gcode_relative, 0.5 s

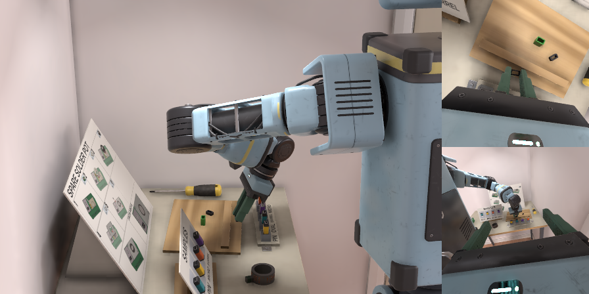R 278 -125 351, 20 97 -10, 98 -19 7, 110. L 341 369 51, -1 43 -90, 100 2 0, 19. Base. Camera -1276 701 955, 90 -16 -40, -17 -99 1

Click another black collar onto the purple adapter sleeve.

T2 G91 G1 X39.6 Y-65.3 Z26.2 A-0.1 B-0.1 C-8.2 S10.0
